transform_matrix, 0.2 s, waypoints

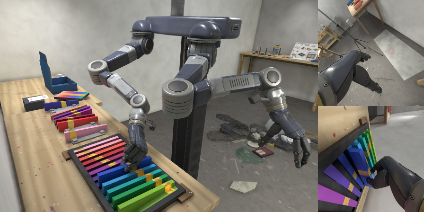R 460 243 916, 72 0 -69, 0 100 0, 2, tips 15 36 124, 16 60 125, 6 45 63, -10 42 56, -22 41 51. L 91 570 999, 4 -4 -100, -4 -100 4, 96, tips 15 12 123, 21 -106 124, 4 -106 125, -13 -107 122, -28 -104 102. Base. Camera 730 743 1371, -59 -71 -38, -78 62 3
right matrix: -0.691 -0.001 0.723 0.460 -0.001 1.000 0.000 0.243 -0.723 0.000 -0.691 0.916; gripper: 0.002; thumb: 0.015 0.036 0.124; index: 0.016 0.060 0.125; middle: 0.006 0.045 0.063; ring: -0.010 0.042 0.056; little: -0.022 0.041 0.051
left matrix: 0.999 -0.036 0.037 0.091 -0.035 -0.998 -0.044 0.570 0.038 0.042 -0.998 0.999; gripper: 0.096; thumb: 0.015 0.012 0.123; index: 0.021 -0.106 0.124; middle: 0.004 -0.106 0.125; ring: -0.013 -0.107 0.122; little: -0.028 -0.104 0.102
base: 0.000 0.000 0.000

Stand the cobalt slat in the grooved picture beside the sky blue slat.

right matrix: -0.690 -0.003 0.724 0.460 -0.001 1.000 0.002 0.243 -0.724 0.001 -0.690 0.915; gripper: 0.000; thumb: 0.017 0.046 0.121; index: 0.018 0.051 0.122; ring: -0.011 0.043 0.055
left matrix: 0.999 -0.036 0.037 0.090 -0.034 -0.998 -0.043 0.571 0.038 0.042 -0.998 0.999
